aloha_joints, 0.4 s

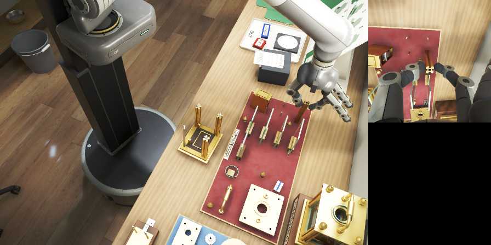R joints -16 56 16 69 -34 60 2, 706 300 119, 9 2 -100, 95 29 9, 19, tips 0 -22 176, 30 124 157, 0 20 178, -30 125 157. Torso joints 872. Base. Camera 799 -410 885, -38 41 -83, 75 66 -1
[-0.283, 0.984, 0.278, 1.209, -0.597, 1.051, 0.041, 0.12, 0.000, -0.022, 0.176, 0.030, 0.124, 0.157, 0.000, 0.020, 0.178, -0.030, 0.125, 0.157, 0.872, 0.000, 0.000, 0.000]

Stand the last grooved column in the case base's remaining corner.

[-0.283, 0.985, 0.278, 1.207, -0.598, 1.052, 0.041, 0.00, 0.000, -0.012, 0.173, 0.030, 0.124, 0.158, 0.000, 0.004, 0.173, -0.030, 0.121, 0.160, 0.872, 0.000, 0.000, 0.000]
